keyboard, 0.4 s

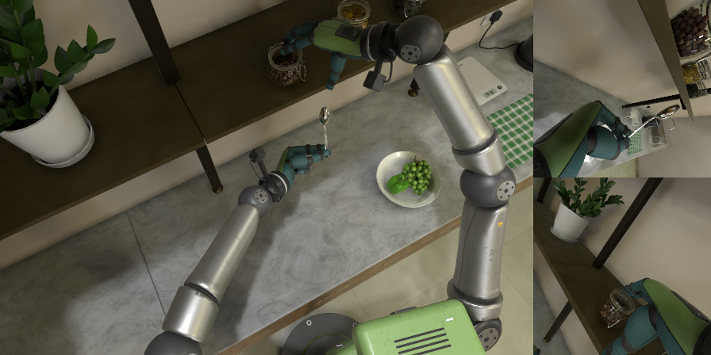R 56 575 527, -40 90 18, -76 -43 48, 96, tips 15 -13 123, 21 106 124, 4 106 125, -12 107 121, -28 104 102. L 98 766 437, 96 4 28, 26 -51 -82, 0, tips 16 -39 124, 24 -51 126, 5 -52 124, -10 -43 56, -22 -42 51. Camera 2173, -4 90 44, 100 5 0

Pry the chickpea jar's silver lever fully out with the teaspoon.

R> a23 r2 w2 e15 L> thumb -1 -1 0
